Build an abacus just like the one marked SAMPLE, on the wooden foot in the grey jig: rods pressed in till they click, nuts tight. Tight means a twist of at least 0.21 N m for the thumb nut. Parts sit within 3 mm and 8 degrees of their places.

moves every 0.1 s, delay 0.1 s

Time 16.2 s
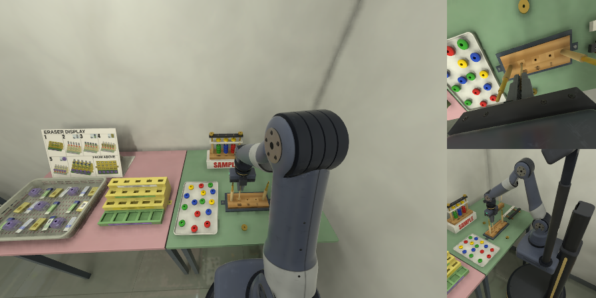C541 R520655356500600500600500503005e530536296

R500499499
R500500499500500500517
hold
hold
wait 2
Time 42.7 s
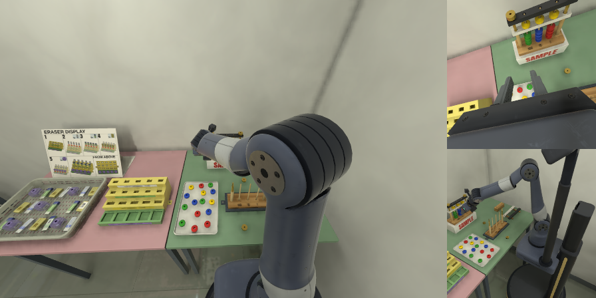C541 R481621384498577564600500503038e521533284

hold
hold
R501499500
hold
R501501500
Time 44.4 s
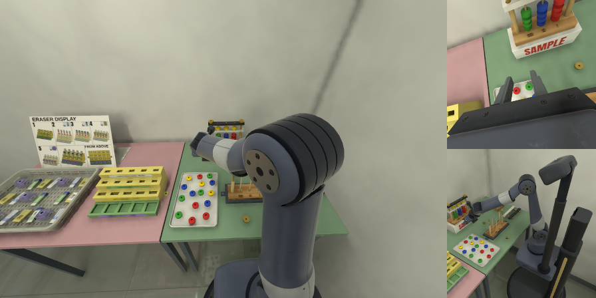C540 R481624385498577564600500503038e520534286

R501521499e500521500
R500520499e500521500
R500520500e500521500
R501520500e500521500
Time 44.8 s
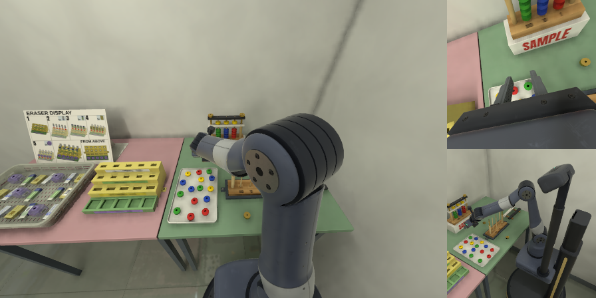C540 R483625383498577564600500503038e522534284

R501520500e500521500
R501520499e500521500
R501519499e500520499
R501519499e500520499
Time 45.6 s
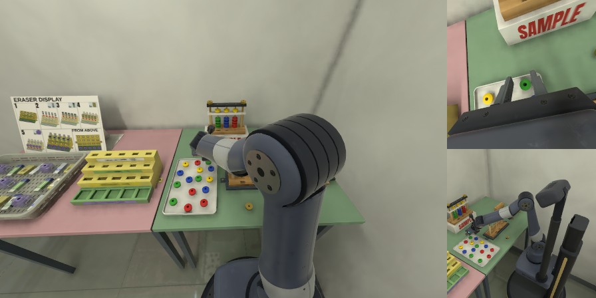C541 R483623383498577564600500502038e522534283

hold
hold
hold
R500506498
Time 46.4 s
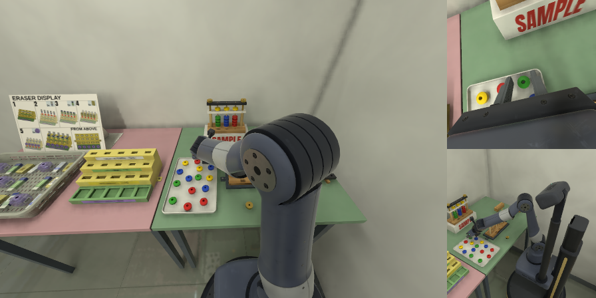C540 R482628384498577564600500503038e521535287

R501511499
R500505500
hold
hold
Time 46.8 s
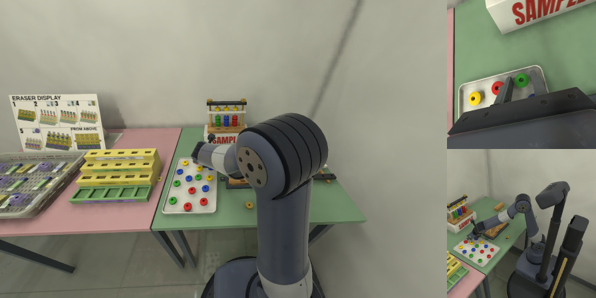C540 R482632384498577564600500503038e519536289

R501499499501500500487
hold
R501500500500500500500
hold
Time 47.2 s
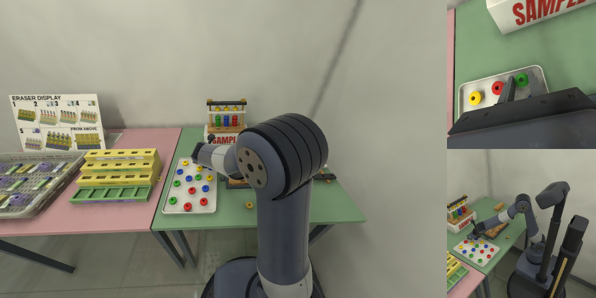C540 R482632384498576565600500504028e519536289

hold
hold
R501493499500500500497
R502484499
R508471500
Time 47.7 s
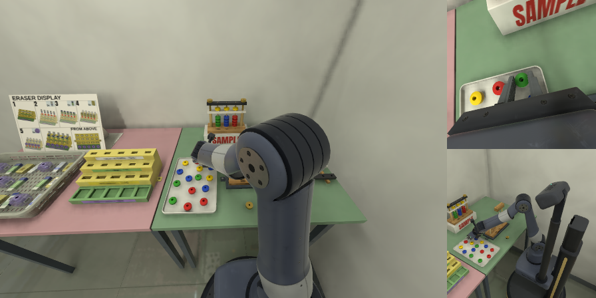C541 R481630382497576565600500504027e519536287

R515461501500499500500
R522456501500497500500
R527456501500497500500
R530455500500497500500
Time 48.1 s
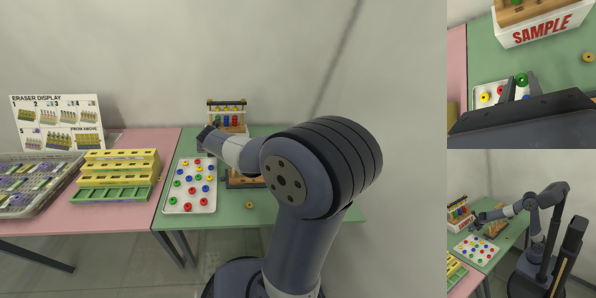C540 R489614384496576564600500506027e526532281

R532457496500497500500
R533463487500497500500
R535469478500497500500
R535479469500497500500
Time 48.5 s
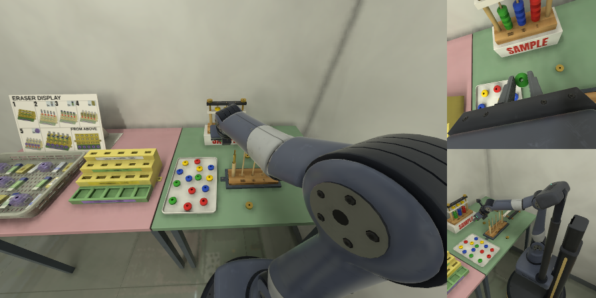C541 R502596379492576564599501511027e534530267

R534487462500497500500
R531493460500497499500
R526497463500497499500
R520498472
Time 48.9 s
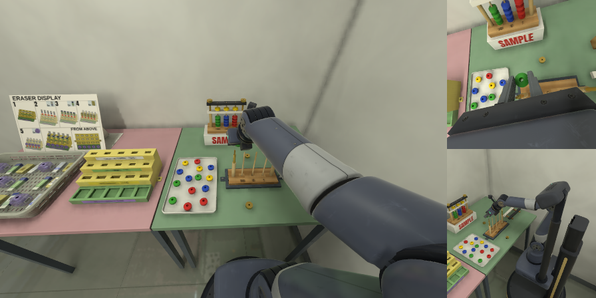C540 R516591365490576564599500516027e541530249

R512499483
R506500492499500500500
hold
hold
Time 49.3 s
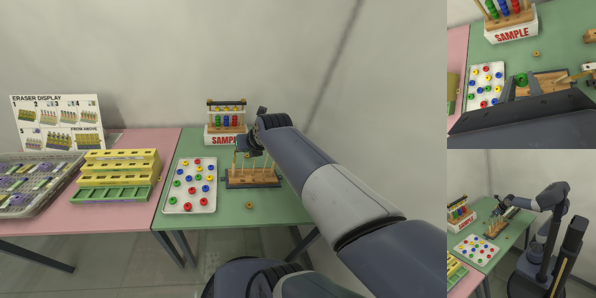C540 R521591358489576564599500517027e541532238

hold
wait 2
R501500501
hold
hold
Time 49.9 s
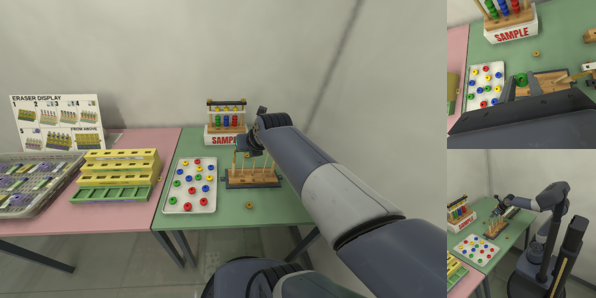C540 R521591358489576564599500517027e541532239

hold
R500505501
R500510501
R500514501
R500516500
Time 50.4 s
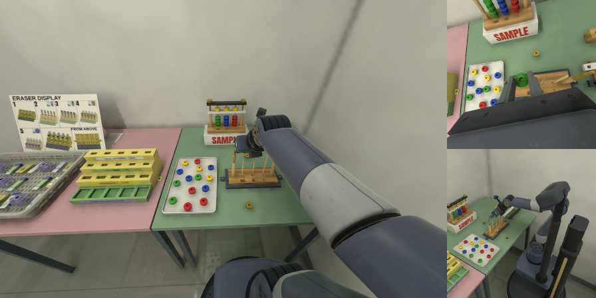C540 R521593359489576564599500517027e541532239

R501525500
R501535500
R501544500
R501548500
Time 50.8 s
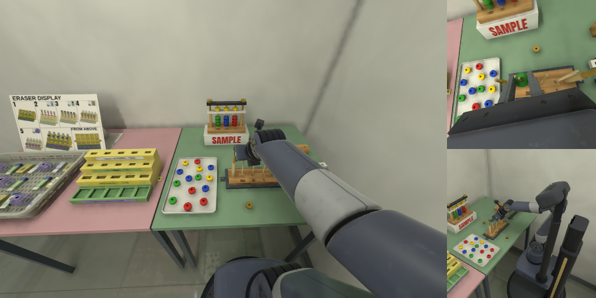C540 R521604359489576563599500517027e541531243

R501544500
R501539500
R501528500
R501517500500500500510
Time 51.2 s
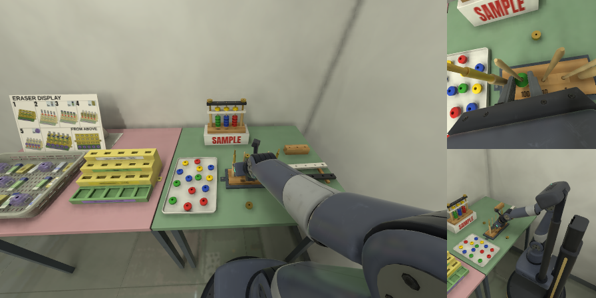C540 R521623359489576564599500517028e539530253

R501508500500500500507
hold
hold
hold
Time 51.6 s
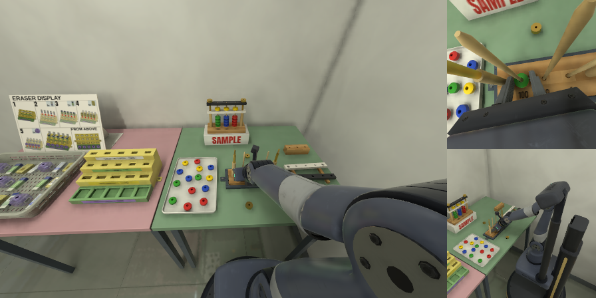C540 R521628359489576564599500517034e538529257

hold
R501498493
R502495485
R497491476
R489488473500501500500
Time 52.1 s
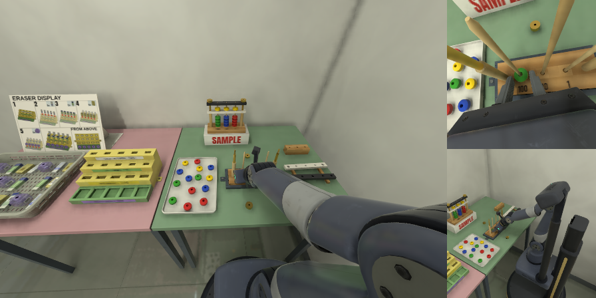C540 R521626354489576564599500517034e539530253

R476487478499503500500
R465487488499504500503
R456490493500504500500
R451495493500505500500
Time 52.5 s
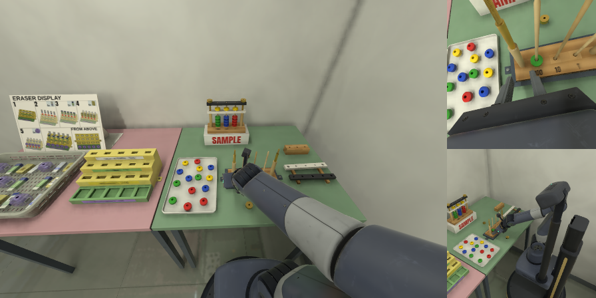C540 R509620347492577564599500513038e545531244

R448500493500505501500
R450504493500505501500
R459506494500504501500
R472506496
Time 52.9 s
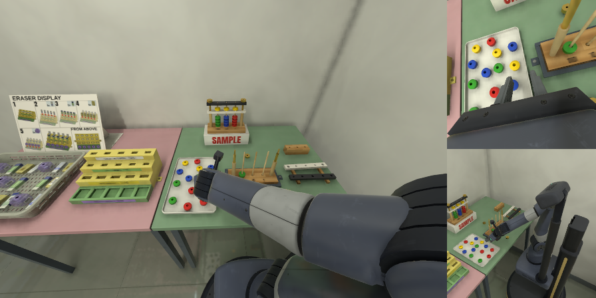C540 R487621343497576565600500505037e543530256

R486504498499501501500
hold
R500500500500500500500
hold
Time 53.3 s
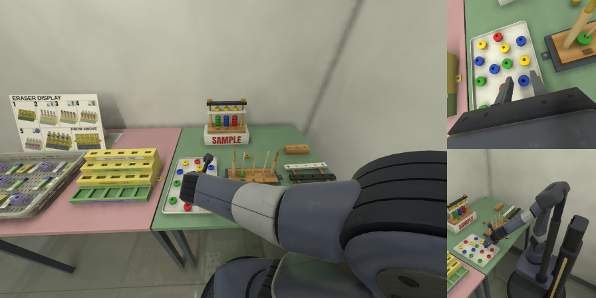C540 R482622343498577564600500503037e538529261

hold
R501503501
R500509502
R500515503
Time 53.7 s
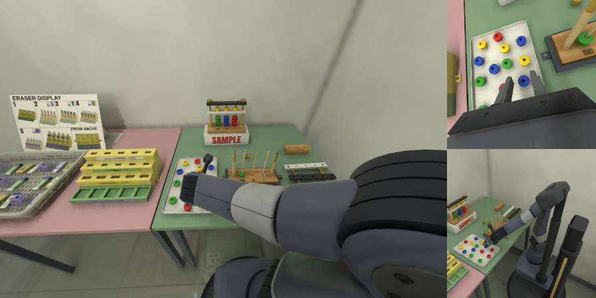C540 R482623343498576565600500503037e537529261

R500519503
R500518502
R500513501
R501506500
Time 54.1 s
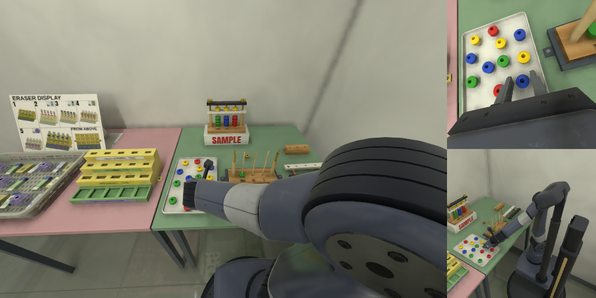C540 R482631344498576565600500503037e532530265

R501502499
hold
R500500500500500500488
hold
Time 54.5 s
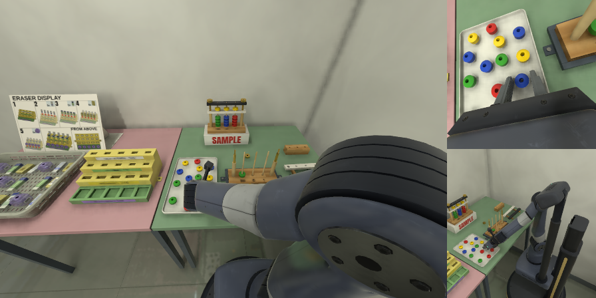C540 R482632344498576565600500503037e531530266

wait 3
R501499500500500500495
hold
hold
R501499500
R501493500
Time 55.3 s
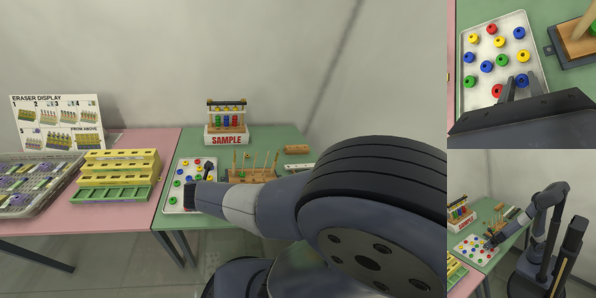C540 R482632344498576565600500503029e531530266

R502486500
R510476501
R520467503
R531465505
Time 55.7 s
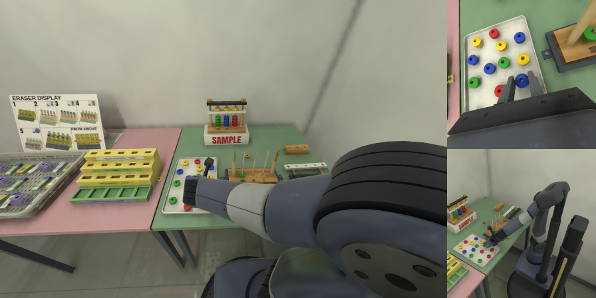C540 R483626344498576565600500503029e536529262

R538467506
R541467506
R541468506
R541468507
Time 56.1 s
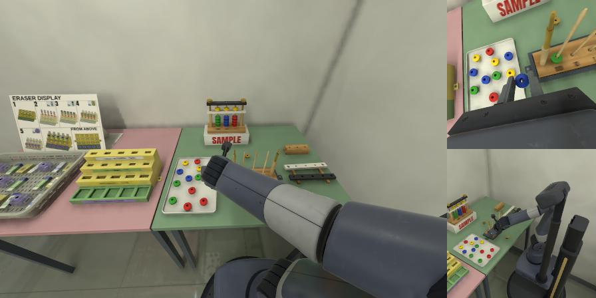C540 R496613346497576564600501504029e548531248

R541467507
R542469509
R542472512
R540477517
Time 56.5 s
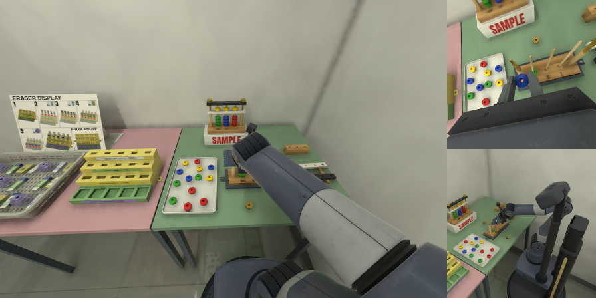C540 R516597350497576564600501504029e548534235

R536483521
R525492520
R515498515
R507500507
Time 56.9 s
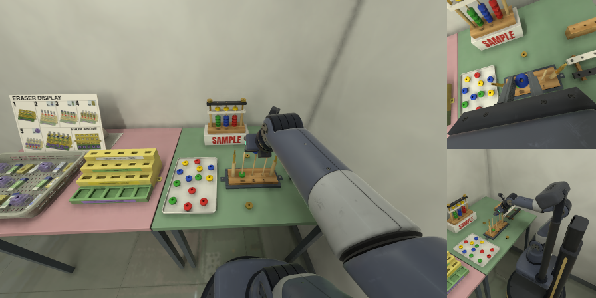C540 R531590357497577564600500504029e540533236

hold
hold
hold
R500506501
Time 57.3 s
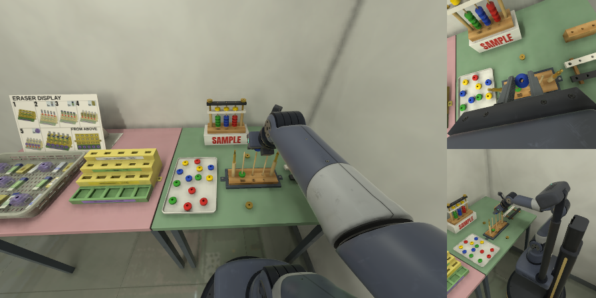C540 R533590359498576565600500503029e539532238

R500511502
R500514501
R500516500
R501524500
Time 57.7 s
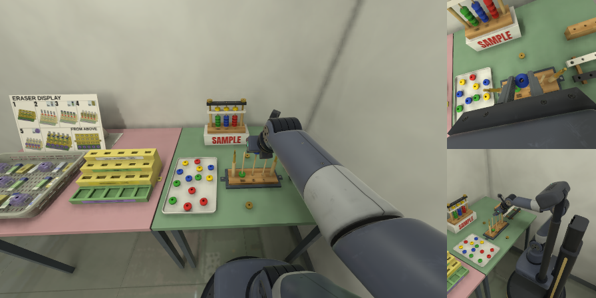C540 R533595359498576565600500503029e539532239

R501534500
R501542500
R500548500
R501547500
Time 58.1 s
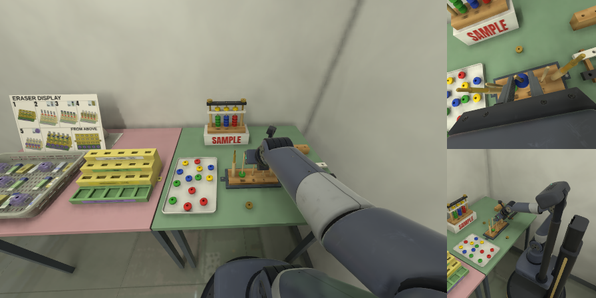C540 R533610360498576565600500503029e539531243

R501540500
R501529500
R501518500500500501510
R501508500500500501506
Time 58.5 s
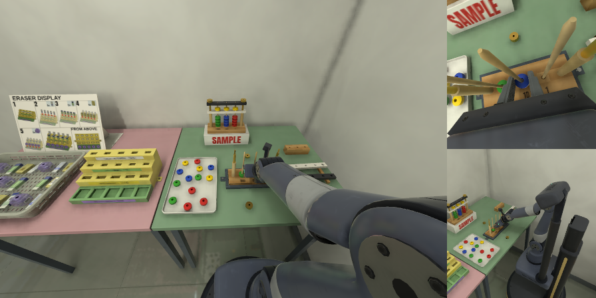C540 R533626360498576565600500504030e538530254

R500502500
R500500500
hold
hold
R501498493
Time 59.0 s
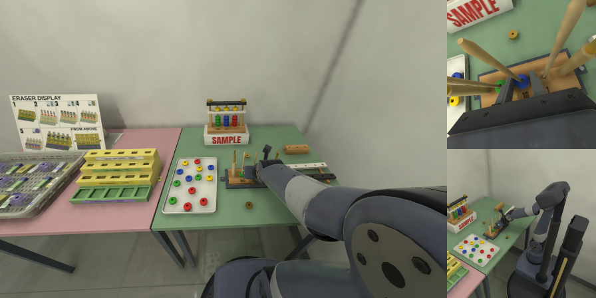C540 R533627360497576564600501503035e538529256

R500495484
R493493473500501500500
R484492467
R473495471499502500500
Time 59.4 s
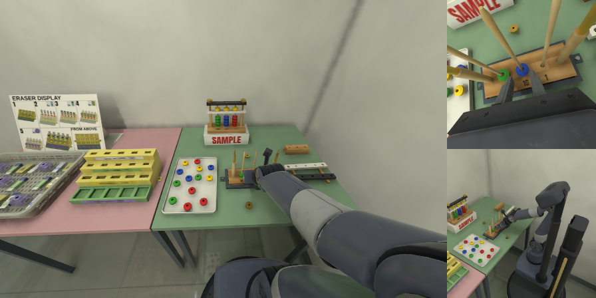C540 R530625351498576565600501503035e539530247

R464497479499503500500
R457498483500503500500
R453498482500503500500
R450498481500504500503
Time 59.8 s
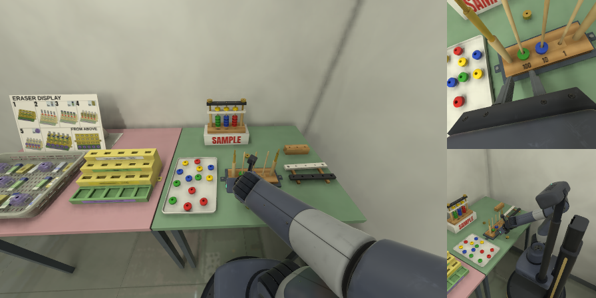C540 R514623342501576565600500498035e547532241

R448498481500504500500
R448498481500503500500
R450498481499503501500
R459499484499503501500
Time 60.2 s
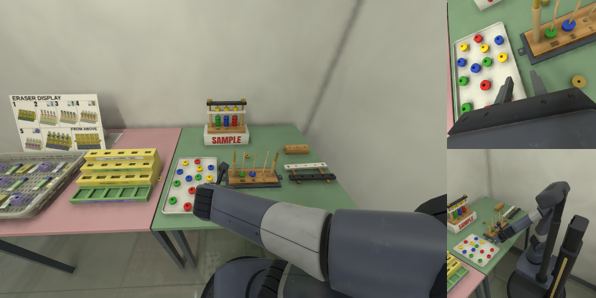C540 R492622333505576565600500493038e547530253

R471500489
R484500494
R494500498
hold
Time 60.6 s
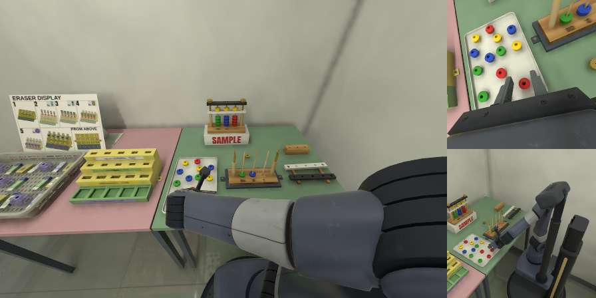C540 R482622329506576565600500490038e541529259

hold
hold
R501505500
R500512500
R500518500
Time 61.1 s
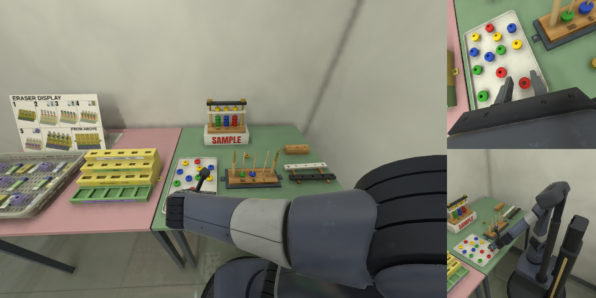C540 R481624329506576564600500491038e540529260

R500520499
R501516499
R501510500
hold
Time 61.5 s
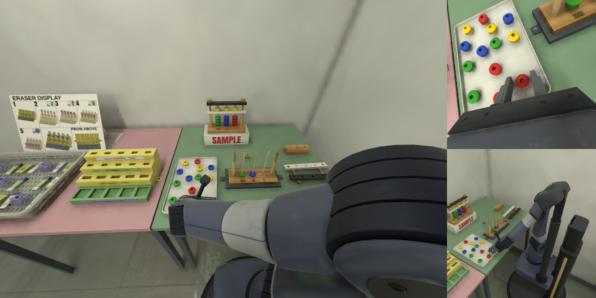C540 R481631329506576564600500491038e534529262

R500501500
R501500500500500500487
hold
hold
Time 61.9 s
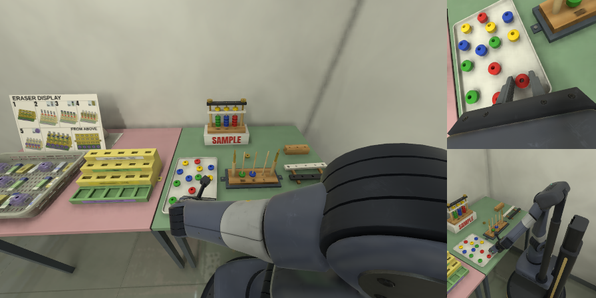C540 R481632329506576564600500491030e533529263

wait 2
R500500500500501500495
hold
R501500500500500500500
hold
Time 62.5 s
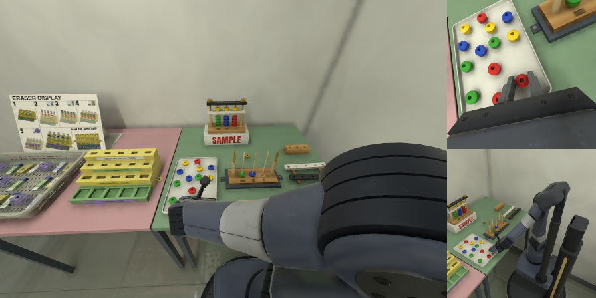C540 R481632329507576564599500490029e533530263

R501498500
R500492500
R501483501
R508471506
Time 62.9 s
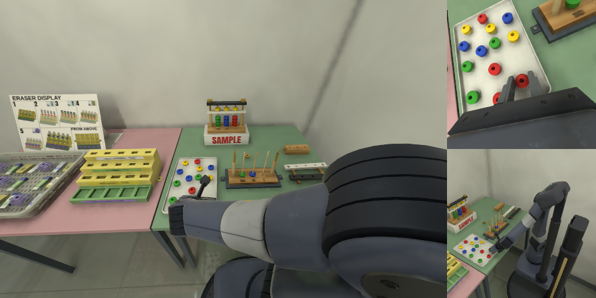C540 R481631329506576564600500490029e534529262

R516461512
R522456518
R525455521
R528457522
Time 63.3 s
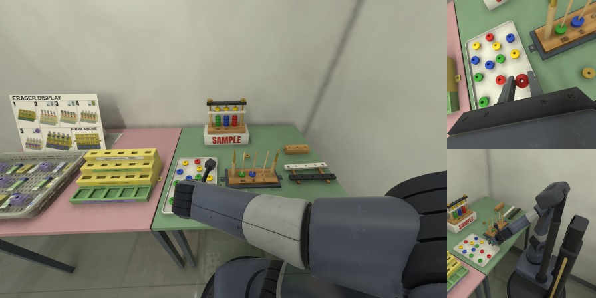C540 R487615334506577564600501490029e546530255

R531459523
R536464523
R542471522
R547480521
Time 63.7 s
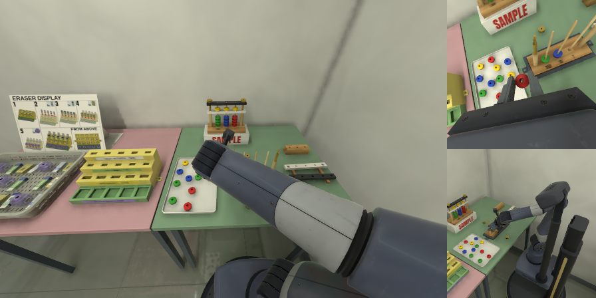C540 R501598344506577564600501490029e552532245

R550487520
R552493519
R554496519500501500500
R552497518
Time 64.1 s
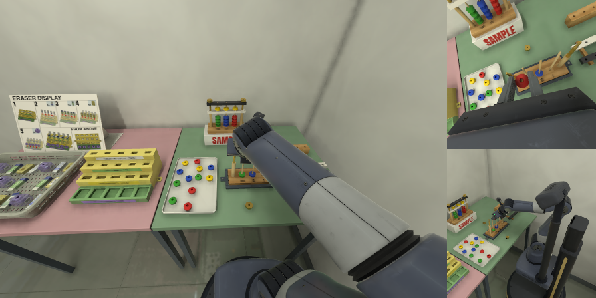C540 R522591352506577564600501490029e546533236

R548498516
R537499512
R523500508
R511500504
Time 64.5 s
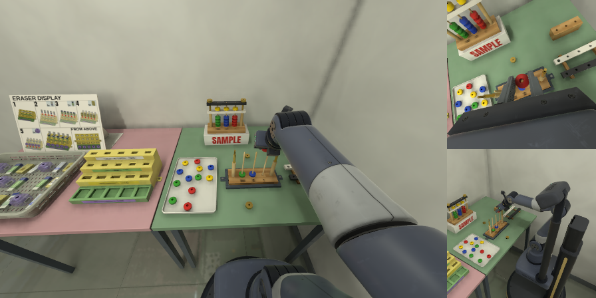C540 R542590359506577564599501490029e537532237

hold
hold
hold
hold
hold
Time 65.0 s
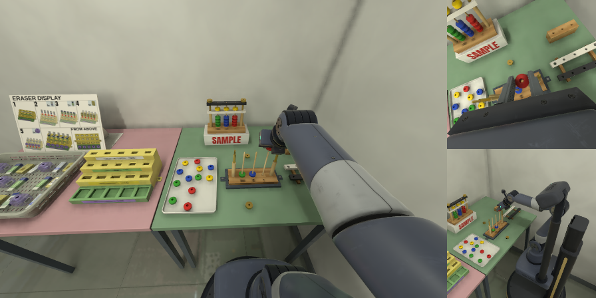C540 R544590360506577564599500490029e537532239

R500501500
hold
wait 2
R501505500
R501511500
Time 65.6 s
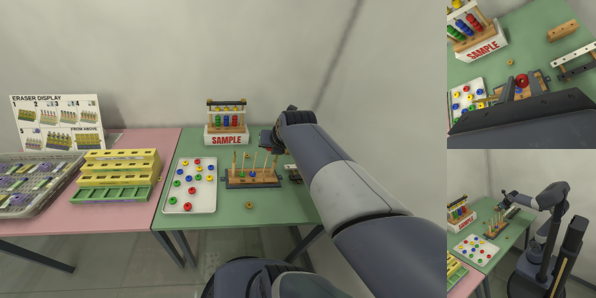C540 R544590360506577564599500490029e537532239

R501514500
R500516500
R500524500
R501534500
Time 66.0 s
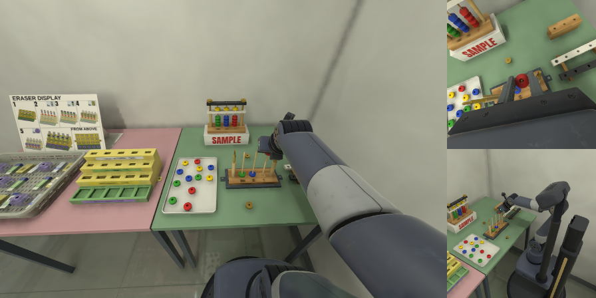C540 R544597360506577564599500490029e537532240

R501543501
R501548500
R500546500
R500539500
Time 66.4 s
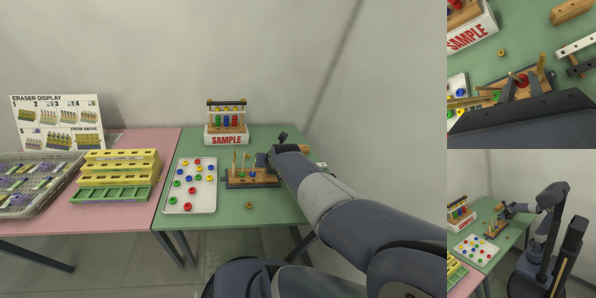C540 R544616360506577564599500490029e537530247

R501528500
R501517499500500500510
R501508499500500500505
hold
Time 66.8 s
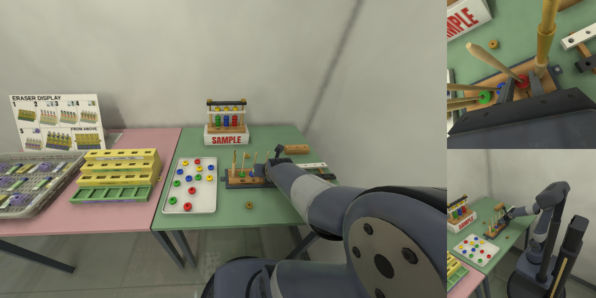C540 R544627360506577564599500490035e537529256

hold
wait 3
R499498494
R498496486
R492494477500498500500
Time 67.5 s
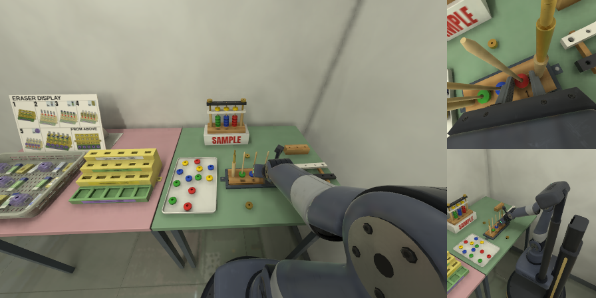C540 R544627359506577564599500490034e537530255

R484493472500495500500
R471494476500490500500
R461497485500485500500
R455498490500481500500
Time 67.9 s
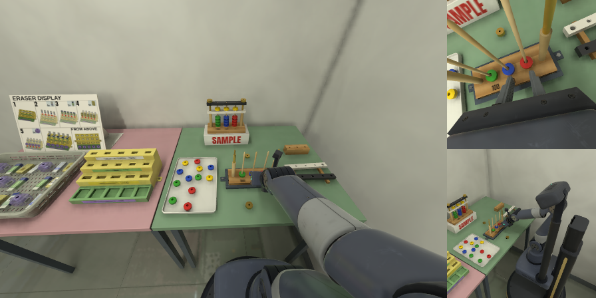C540 R539624350503576565600500495034e538531241

R454499492500481500503
R453499493500481500500
R453499496500481501500
R453498501500480501500
